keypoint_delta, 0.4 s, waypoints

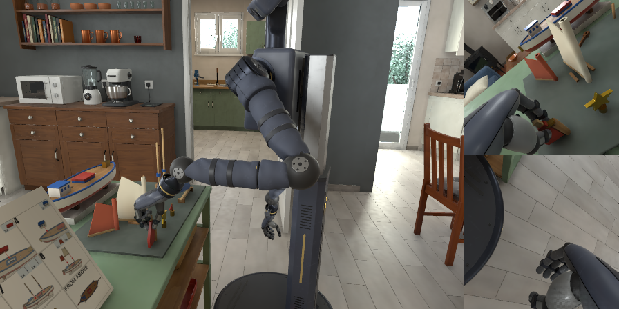R 241 870 1493, 58 81 -7, -74 56 37, 31, tips 15 24 124, 21 70 125, 4 70 125, -12 70 122, -28 73 110. L -238 464 854, -4 100 5, 99 5 -15, 3, tips 15 -37 124, 24 -56 125, 6 -55 126, -10 -40 63, -21 -39 57. Base. Camera 1286, 0 27 96, 100 -1 0

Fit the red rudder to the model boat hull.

R500500500503498498497503502t500500500i500500500m500500500r500501500l500500500 L500472499495500502504500500t502484494i499507497m499508496r500500496l500500497 B500500500
